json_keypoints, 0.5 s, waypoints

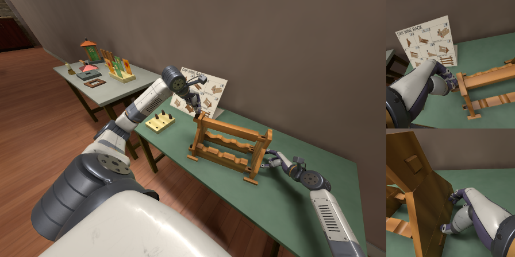R 624 19 842, -16 77 -61, 98 21 0, 70, tips 15 4 125, 24 89 125, 6 89 125, -10 40 66, -22 39 60. L 529 375 1037, 4 -30 -95, -91 -40 9, 0, tips 16 -42 124, 24 -50 125, 5 -53 127, -10 -43 56, -22 -42 51. Base. Head 40 44. Camera 110 51 1422, 55 46 -69, 64 -77 0
{"right": {"points": [643.7, -73.7, 915.5, 580.0, 9.5, 841.7, 668.4, 28.2, 841.8], "thumb": [14.5, 3.9, 124.6], "index": [24.0, 89.4, 125.3], "middle": [6.1, 89.2, 125.3], "ring": [-9.9, 40.2, 65.9], "little": [-21.5, 39.2, 59.8]}, "left": {"points": [524.1, 410.0, 1151.9, 519.9, 370.5, 1038.3, 538.1, 378.6, 1036.5], "thumb": [16.3, -42.2, 123.9], "index": [24.1, -50.2, 124.8], "middle": [5.4, -53.3, 126.7], "ring": [-9.9, -43.2, 55.7], "little": [-21.9, -42.0, 50.6]}, "base": [0.0, 0.0, 0.000], "head": [0.699, 0.768]}

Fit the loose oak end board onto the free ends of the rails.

{"right": {"points": [636.4, -41.6, 914.4, 572.2, 41.4, 840.6, 660.9, 60.3, 840.5], "thumb": [14.9, 3.9, 124.1], "index": [23.4, 89.9, 125.3], "middle": [6.1, 89.9, 125.3], "ring": [-10.0, 40.3, 66.0], "little": [-21.0, 39.3, 59.4]}, "left": {"points": [526.8, 409.9, 1137.8, 520.7, 369.9, 1024.4, 538.9, 377.9, 1022.3], "thumb": [16.2, -56.1, 118.6], "index": [22.5, -45.3, 122.8], "middle": [5.1, -42.2, 121.4], "ring": [-10.0, -43.4, 55.6], "little": [-21.2, -41.1, 51.3]}, "base": [0.0, -0.1, 0.000]}
